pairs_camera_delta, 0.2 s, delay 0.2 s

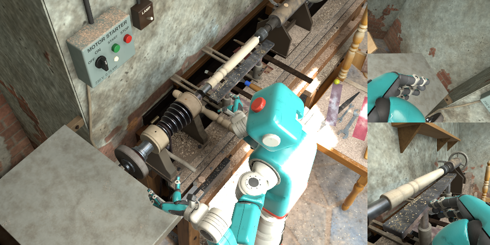R 149 -70 1540, -62 -16 77, 59 -75 32, 63, tips 10 -8 81, 14 69 82, 3 70 83, -8 70 80, -19 69 68. L -48 153 1043, -30 -76 58, 88 -45 -13, 63, tips 10 8 81, 14 -69 82, 3 -70 83, -8 -70 80, -19 -69 68. Camera 1409, -2 -58 -81

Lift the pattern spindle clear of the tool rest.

R: position x=+32 y=+39 z=+53 rotation rx=-14.2 ry=+9.3 rz=-1.4 | L: position x=+0 y=+0 z=+0 rotation rx=+0.0 ry=-0.1 rz=+0.1
